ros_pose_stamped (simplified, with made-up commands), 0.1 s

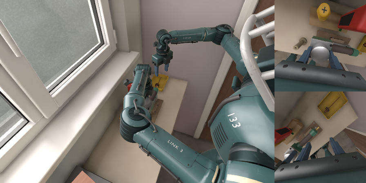R 470 -300 251, 1 0 -100, -41 -91 0, 63. L 477 -102 185, 0 0 -100, 11 -99 0, 55. Base. Camera 203 372 817, 39 -59 -71, -87 -50 -7
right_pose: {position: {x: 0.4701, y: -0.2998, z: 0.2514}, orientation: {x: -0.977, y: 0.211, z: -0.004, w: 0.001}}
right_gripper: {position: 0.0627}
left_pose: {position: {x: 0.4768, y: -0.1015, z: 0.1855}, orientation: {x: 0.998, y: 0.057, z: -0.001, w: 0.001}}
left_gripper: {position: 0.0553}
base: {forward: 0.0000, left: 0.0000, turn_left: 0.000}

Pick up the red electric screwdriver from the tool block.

right_pose: {position: {x: 0.4702, y: -0.2997, z: 0.2512}, orientation: {x: -0.977, y: 0.211, z: -0.004, w: 0.001}}
left_pose: {position: {x: 0.4768, y: -0.1016, z: 0.1841}, orientation: {x: 0.998, y: 0.057, z: -0.001, w: 0.001}}
left_gripper: {position: 0.0474}
base: {forward: 0.0001, left: 0.0000, turn_left: 0.000}
